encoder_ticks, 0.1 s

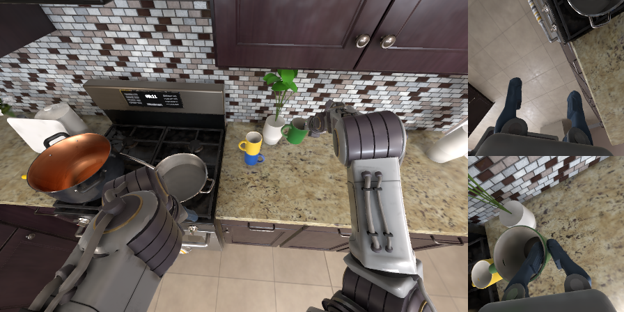R joints 135 22 -51 84 -18 -8 22, 404 -627 1187, 41 -49 -77, -81 -59 -6, 3. L joints 152 -10 49 81 41 -67 9, 368 -10 1296, 0 0 -100, 0 -100 0, 72. Torso joints 649. Base. Camera 216 -48 1683, 45 -39 -80, -65 -76 0
3580,2303,1470,3008,1845,1956,2299,3,3775,1932,2602,2971,2514,1281,2152,72,649,0,0,2048

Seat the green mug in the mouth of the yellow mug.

3585,2225,1519,2993,1860,1906,2332,0,3775,1932,2602,2971,2513,1282,2152,72,649,0,0,2048
